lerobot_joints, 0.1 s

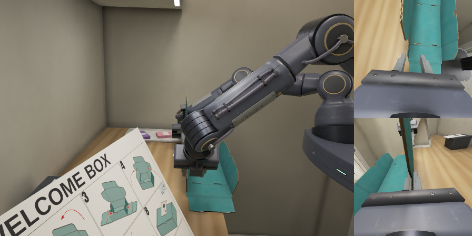R joints 36 79 13 41 39 91 54, 593 -248 865, 8 98 -19, 100 -8 -3, 3. L joints -13 68 -25 64 50 64 60, 601 32 881, -5 -65 -76, -100 9 0, 39. Torso joints 551. Base. Camera 708 711 1222, -8 -96 -26, -100 7 4
{"right_j1.pos": 35.8, "right_j2.pos": 79.3, "right_j3.pos": 12.7, "right_j4.pos": 41.2, "right_j5.pos": 38.7, "right_j6.pos": 90.8, "right_j7.pos": 54.2, "right_grip.pos": 2, "left_j1.pos": -12.8, "left_j2.pos": 67.8, "left_j3.pos": -24.7, "left_j4.pos": 63.6, "left_j5.pos": 49.6, "left_j6.pos": 64.2, "left_j7.pos": 59.8, "left_grip.pos": 35, "t1.pos": 551.2, "forward.pos": 0.0, "left.pos": 0.0, "turn_left.pos": 0.0}

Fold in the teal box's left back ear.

{"right_j1.pos": 35.9, "right_j2.pos": 79.3, "right_j3.pos": 12.8, "right_j4.pos": 41.0, "right_j5.pos": 38.6, "right_j6.pos": 90.9, "right_j7.pos": 53.9, "right_grip.pos": 0, "left_j1.pos": -9.6, "left_j2.pos": 74.7, "left_j3.pos": -24.0, "left_j4.pos": 51.4, "left_j5.pos": 49.3, "left_j6.pos": 68.1, "left_j7.pos": 63.0, "left_grip.pos": 3, "t1.pos": 551.2, "forward.pos": 0.2, "left.pos": -0.1, "turn_left.pos": 0.0}
